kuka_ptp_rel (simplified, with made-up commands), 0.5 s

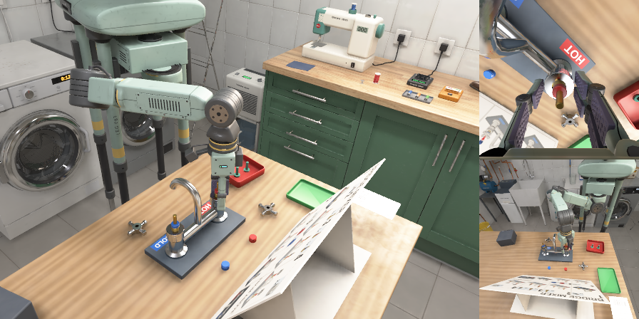R joints 63 114 -83 97 -65 94 157, 712 -89 84, 0 -1 -100, -86 51 -1, 47. Torso joints 602. Base. Camera 1291 -498 681, -65 52 -56, 59 80 6

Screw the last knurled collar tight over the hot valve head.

PTP_REL {A1 -0.39, A2 -5.40, A3 5.09, A4 0.97, A5 -4.41, A6 5.43, A7 -45.19}
SET_torso({t1 -1.5})
